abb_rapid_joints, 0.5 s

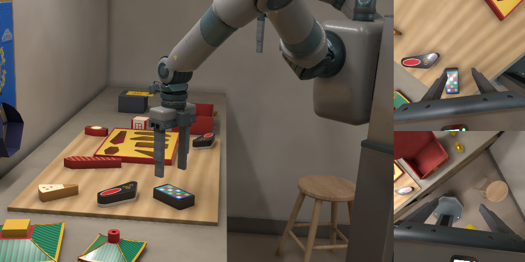R joints 115 35 -88 111 -65 97 -101, 505 -134 320, 0 0 -100, 0 -100 0, 128. L joints 39 128 -78 128 97 -49 8, 184 627 80, 0 0 -100, 13 -99 0, 76. Torso joints 654. Base. Camera -803 1483 545, 70 -67 -27, -68 -73 5
T_ROB_R: MoveAbsJ [114.8,34.5,-88.3,111.2,-65.1,96.9,-101.4], vmax, fine, tool0;
T_ROB_R: g_MoveTo 128.0;
T_ROB_L: MoveAbsJ [39.1,128.0,-77.7,127.9,97.1,-48.7,7.9], vmax, fine, tool0;
T_ROB_L: g_MoveTo 76.0;
Set_torso [653.8];
Set_base [0.0,0.0,0.0];

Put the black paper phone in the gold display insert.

T_ROB_R: MoveAbsJ [114.7,34.5,-88.4,111.2,-65.2,96.9,-101.5], vmax, fine, tool0;
T_ROB_L: MoveAbsJ [41.6,130.1,-87.5,124.4,97.0,-44.0,-5.9], vmax, fine, tool0;
Set_base [0.1,0.0,0.0];
